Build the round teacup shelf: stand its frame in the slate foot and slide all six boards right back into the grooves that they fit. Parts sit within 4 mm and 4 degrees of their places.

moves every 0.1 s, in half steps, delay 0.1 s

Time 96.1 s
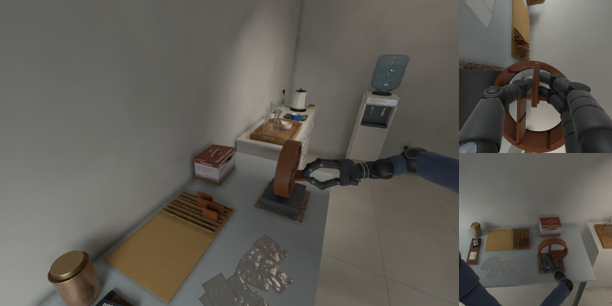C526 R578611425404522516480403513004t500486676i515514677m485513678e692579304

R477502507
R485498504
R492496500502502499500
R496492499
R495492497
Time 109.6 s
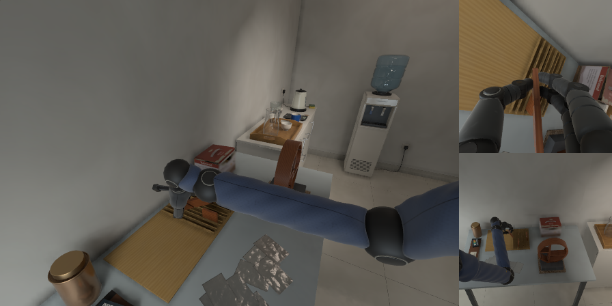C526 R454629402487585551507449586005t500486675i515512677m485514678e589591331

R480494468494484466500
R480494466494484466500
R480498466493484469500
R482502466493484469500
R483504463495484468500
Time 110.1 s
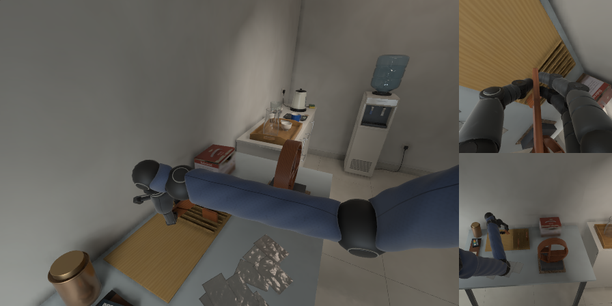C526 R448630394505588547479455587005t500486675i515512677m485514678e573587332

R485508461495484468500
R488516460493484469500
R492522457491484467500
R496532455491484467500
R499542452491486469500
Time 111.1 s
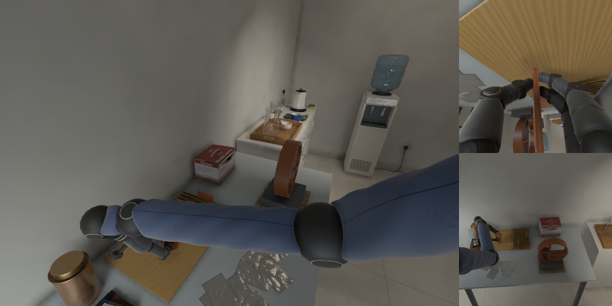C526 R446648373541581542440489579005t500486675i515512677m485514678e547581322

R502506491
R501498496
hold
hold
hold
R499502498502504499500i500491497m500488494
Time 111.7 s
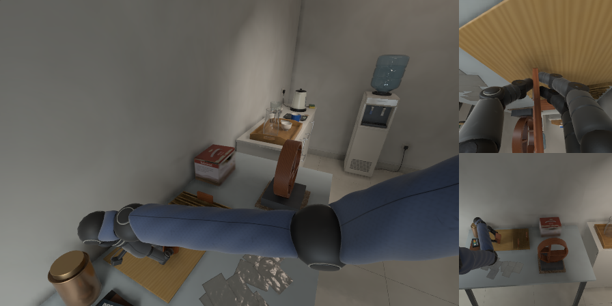C526 R446650370543580541438493578005t500486675i515512677m485514678e545581321

R499508498504506501500
R499510498504506501500
R501510498
R501506498
hold
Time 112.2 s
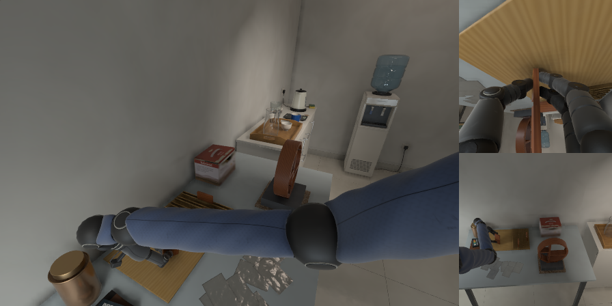C526 R445653370545579541441491581005t500486675i515513678m485513677e543580320

hold
Rt500509497i500492497m500492497
Rt500503499i500497499m500497499
Rt500499500i500501500m500501500
R504498499501502502500t500498500i500502500m500502500
R501496498t500497500i500503500m500503500
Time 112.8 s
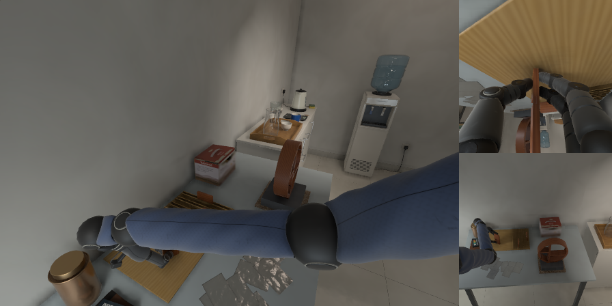C526 R446654370545579541441491581007t500484676i515514678m485513677e543580320

Rt500496500i500504500m500504500
Rt500487500i500514500m500513501
R501494498502498499500t500487500i500514500m500514501
R504488499504492505500
R506482498506488513500
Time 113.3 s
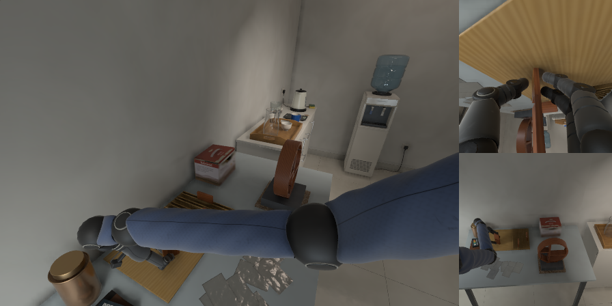C526 R445654370545579542442491581029t500473676i515525678m485524677e543580321

R508474500507482519500
R508468500511478524500
R508462500512480528500m500501501
R508456500512482528500
R508452500509484531500m500501500
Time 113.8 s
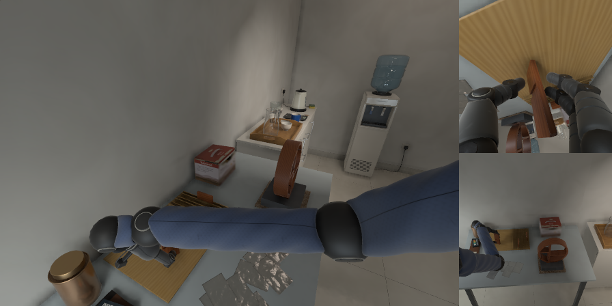C526 R446648370525581553433475570039t500469676i515530678m485530678e562585329

R510452499507486533500
R510454499504490536500
R511462501500492537500
R511474501496496537500
R509484502493496535500e570504513
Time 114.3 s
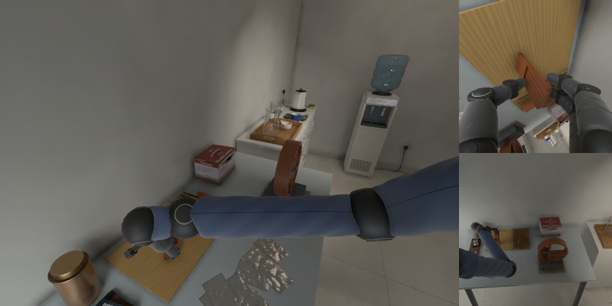C526 R447636370493580560436450559039t500469676i515530678m485531678e584584340

R509490504490498536500e570508505
R509494504487500535500e569518488
R509498502483500534500e565530467
R507500504483500534500e562536453
R508500506480500533500e554540441
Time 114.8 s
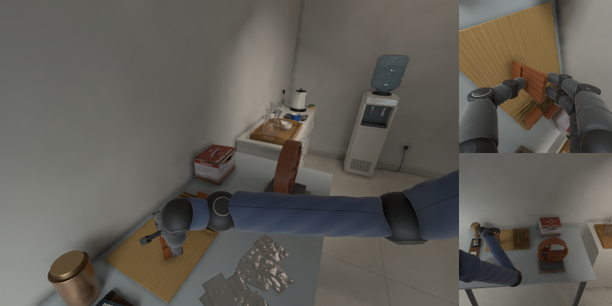C526 R449634371463578550456438565039t500469676i515530678m485531678e603588339

R509504504480498531500e545542433
R507506504480498531500e536540429
R508510506477500529500
R508514506475498528500e518528441
R507518504475496528500e514520454
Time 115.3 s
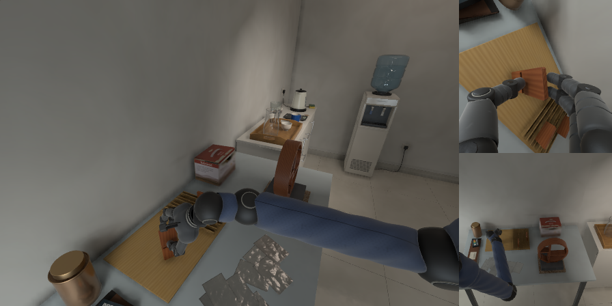C526 R450635372443574536471441575039t500469676i515530678m485531678e614599320

R507520504474496526500e511514466
R509522504472496527500
R509520504472494525500
R509518502473490522500
R509510502473488522500
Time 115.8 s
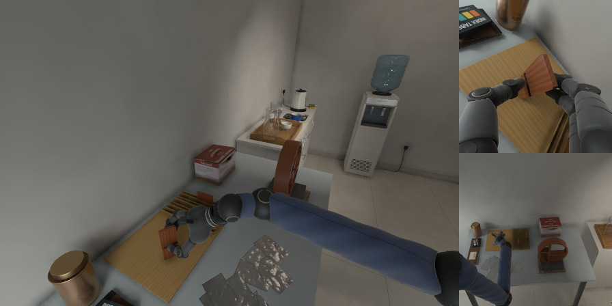C526 R451641373424563514482458589039t500469676i515530678m485531678e617603311

R509504502471486521500
R507498504472484518500
R504496505473482516500
R504492505475480513500
R501490504478480510500
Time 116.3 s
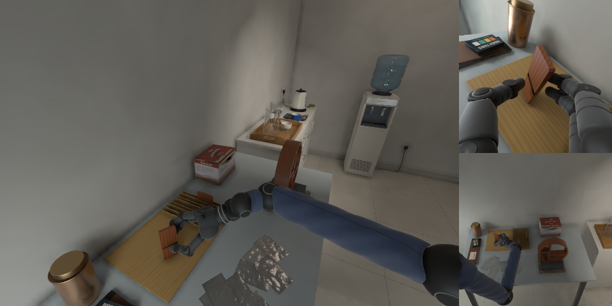C526 R453643374413549489476478594039t500469676i515530678m485531678e614602315

R501492504486482508500
R501492502491486505500
R502494501494492502500
hold
hold
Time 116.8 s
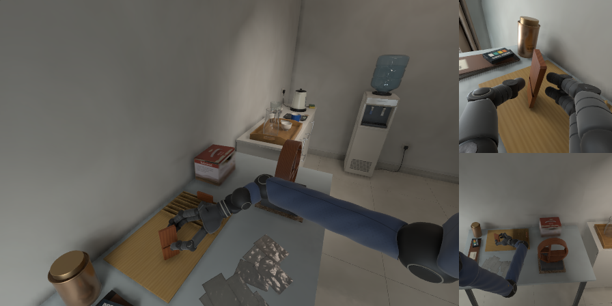C526 R453641375413540472465488593039t500469676i515530678m485531678e609597325

hold
hold
Rt500503500i500495499m500496500
Rt500504500m500495500
Ri500495500
Rt500504500i500496500m500495500
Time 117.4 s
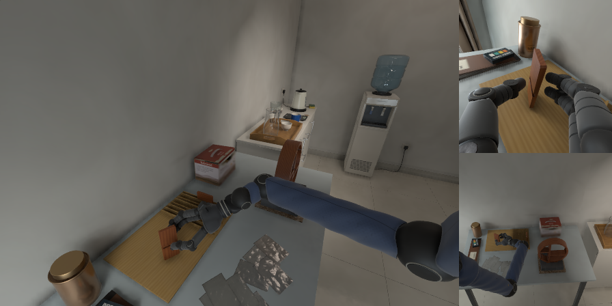C526 R453642375413540471464488593034t500471676i515527678m485528678e608597326

Rt500504500i500496500m500495500
Ri500495500
Rt500504500i500496500m500495500
Rt500504500i500496500m500495500
Ri500496500
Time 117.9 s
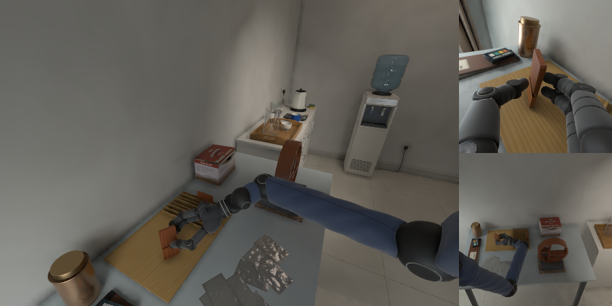C526 R453642375413540471464488593024t500476676i515522678m485522678e608597326

Rt500504500i500496500m500495500
Ri500496500m500495500
Rt500504500i500496500m500495500
Rt500504500i500496500m500495500
Ri500496500m500495500
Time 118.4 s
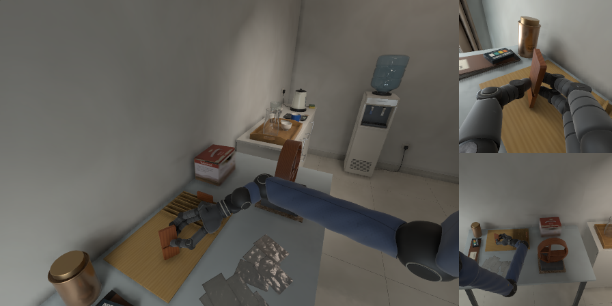C526 R453642375413540471464488593012t500481676i515516678m485515678e608597326

Rt500499500i500495500m500499500
Rt500503499i500498499m500498499
Rt500510496i500494497m500493497
R501496498t500517493i500490495m500489495
Rt500517493i500488495m500488495
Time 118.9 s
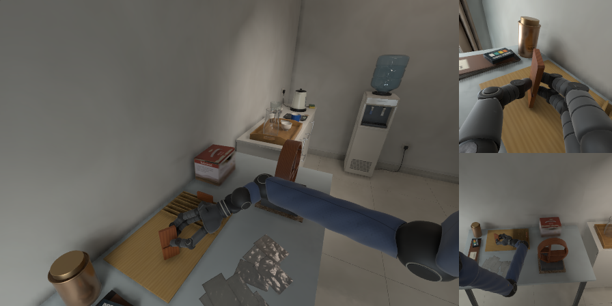C526 R453642375413540471464488593007t500483676i515513678m485512678e608597326

Ri500488495m500487495
R501490498
R501468498
R506442500502500501500
R529426506508502506500
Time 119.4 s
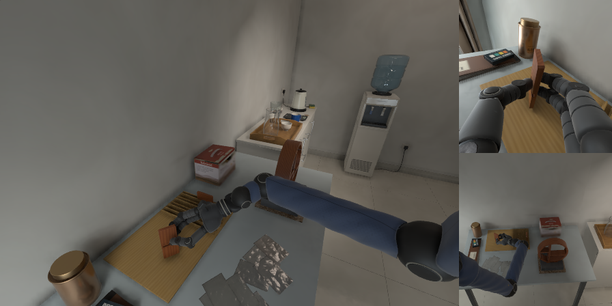C526 R453639375413540472464488593005t500485676i515512677m485511678e609597326

R555424511513504511500
R577430515519504515500
R588438518524504518500
R597444518528504517500
R598448516531504514500
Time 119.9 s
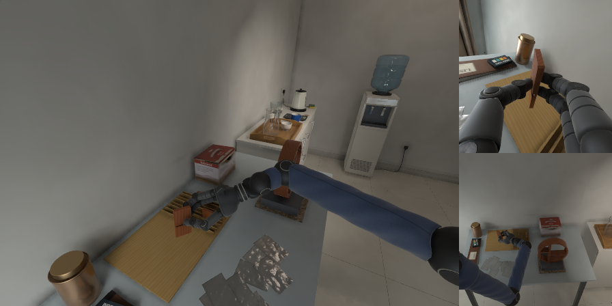C526 R465622378409537479468475591005t500485676i515512677m485511678e627598321

R600450515532502512500e588496466
R599452513534502509500
R601454511535502505500
R605456510536502502500
R606460507537504500500
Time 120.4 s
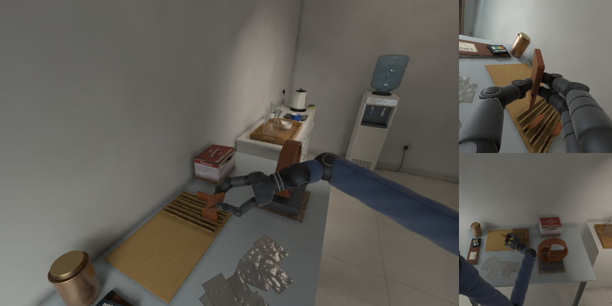C526 R494607383406533493475443578005t500485676i515512677m485511678e652596312

R605464505536504496500
R608468507536506494500e585478455
R608472507533508493500
R605474505533512491500
R606478507532514489500
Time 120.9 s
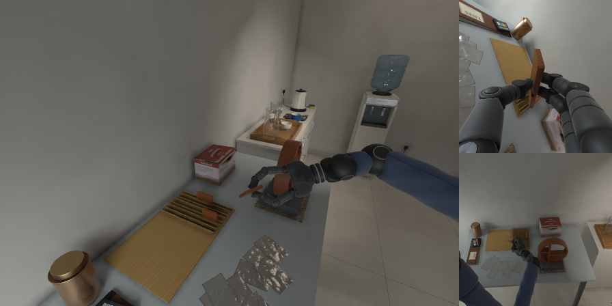C526 R523599385408537509474421556005t500485676i515512677m485511678e677590300

R609484508530516487500
R607488509528518488500
R606492513526522490500
R604496520523524491500e525498397
R601500527521526494500e509504402
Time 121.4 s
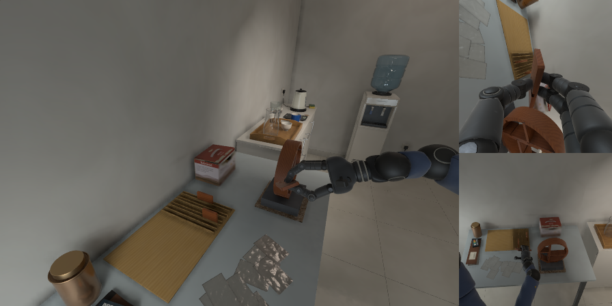C526 R550595389415541532472412539005t500485676i515512677m485511678e695584278

R596504537520528496500e498510407
R591510549518528499500e484516421
R584512559517526501500
R572516571518524505500
R561518582518522505500
